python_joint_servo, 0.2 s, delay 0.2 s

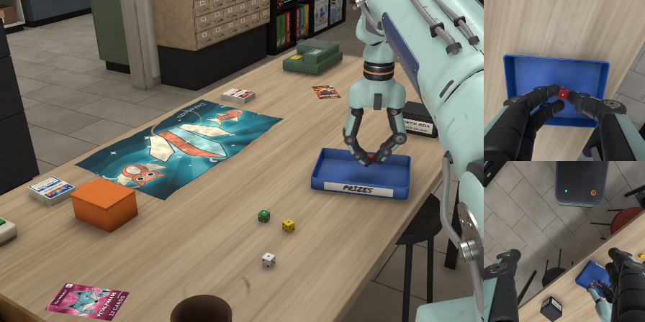R joints -21 25 -5 107 -39 65 -77, 529 -130 270, 0 0 -100, 0 100 0, 152, tips 0 -92 177, 15 90 178, -15 90 178. L joints -12 75 1 48 -44 75 73, 760 49 57, 0 0 -100, -35 -94 0, 7, tips 0 16 176, 15 -17 178, -15 -10 176. Torso joints 512. Camera -196 492 578, 88 -15 -46, -18 -98 -4
right.servo_j([-0.375, 0.441, -0.081, 1.875, -0.674, 1.132, -1.349])
right.gripper.move(0.152)
right.move_thumb(0.000, -0.092, 0.177)
right.move_index(0.015, 0.090, 0.178)
right.move_middle(-0.015, 0.090, 0.178)
left.servo_j([-0.207, 1.308, 0.023, 0.836, -0.773, 1.307, 1.269])
left.gripper.move(0.007)
left.move_thumb(0.000, 0.016, 0.176)
left.move_index(0.015, -0.017, 0.178)
left.move_middle(-0.015, -0.010, 0.176)
torso.move(0.512)

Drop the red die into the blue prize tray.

right.servo_j([-0.375, 0.440, -0.081, 1.876, -0.674, 1.132, -1.348])
left.servo_j([-0.198, 1.340, 0.021, 0.827, -0.766, 1.274, 1.280])
left.gripper.move(0.000)
left.move_thumb(0.000, 0.011, 0.174)
left.move_index(0.015, -0.008, 0.175)
